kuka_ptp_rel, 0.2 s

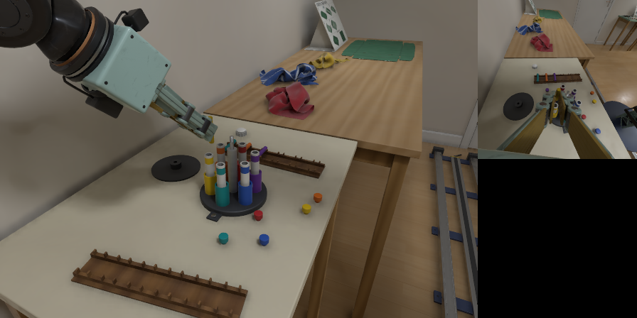R joints -15 52 90 -41 71 145, 803 -11 165, -19 -69 -70, -97 26 0, 9. Torso joints 147. Camera 497 432 407, 40 -77 -50, -89 -45 -2

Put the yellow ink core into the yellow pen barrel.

PTP_REL {A1 -0.37, A2 0.89, A3 -0.51, A4 0.11, A5 -0.13, A6 0.47}
GRIP(0.4)
